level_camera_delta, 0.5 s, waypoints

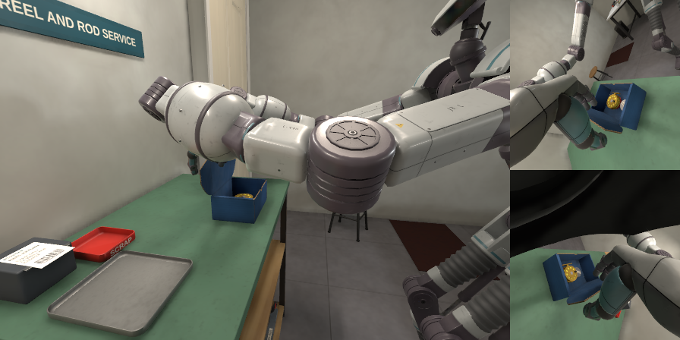R -89 194 1018, -31 91 -27, 39 -14 -91, 69, tips 21 13 153, 30 103 154, 6 103 155. L -149 194 772, -16 91 39, -76 14 -63, 70, tips 22 -13 153, 30 -103 154, 6 -104 155. Base. Camera 1211, 0 27 96, 100 1 0

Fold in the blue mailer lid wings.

R499500478498526500496t500502500i500498500m500498500 L510499519503474498491t499497500i500504500m500504500
